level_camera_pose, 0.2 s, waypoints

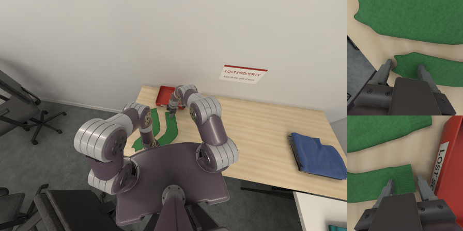R -28 882 504, -18 98 -2, -13 0 99, 61. L -146 885 194, 1 100 1, 72 -1 70, 72. Base. Camera 1658, 0 88 48, 100 0 0
R493721376482598498487500599061 L463721299501600501572499570072 B500500500

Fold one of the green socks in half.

R493721376482598498487499599054 L464722299500600500572501570062
